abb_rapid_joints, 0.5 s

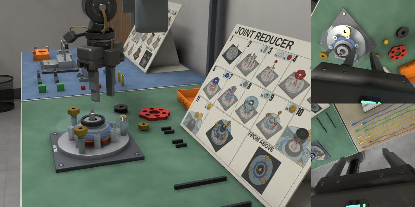R joints 143 32 -131 90 -84 42 134, 517 -350 370, 0 0 -100, 0 -100 0, 110. L joints 114 27 -126 112 -59 10 -54, 493 219 110, 0 0 -100, 72 70 0, 41. Torso joints 745. Base. Camera 479 -656 398, 15 93 -34, 99 -16 1
T_ROB_R: MoveAbsJ [142.9,32.4,-131.4,90.1,-83.9,42.4,133.6], vmax, fine, tool0;
T_ROB_R: g_MoveTo 110.0;
T_ROB_L: MoveAbsJ [113.7,26.6,-126.0,112.1,-59.3,10.5,-54.2], vmax, fine, tool0;
T_ROB_L: g_MoveTo 40.9;
Set_torso [745.4];
Set_base [0.0,0.0,0.0];

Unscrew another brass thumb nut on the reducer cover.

T_ROB_R: MoveAbsJ [142.8,32.5,-131.4,90.1,-83.8,42.3,133.7], vmax, fine, tool0;
T_ROB_L: MoveAbsJ [114.5,27.1,-124.5,125.3,-59.4,5.6,-98.8], vmax, fine, tool0;
Set_torso [746.2];
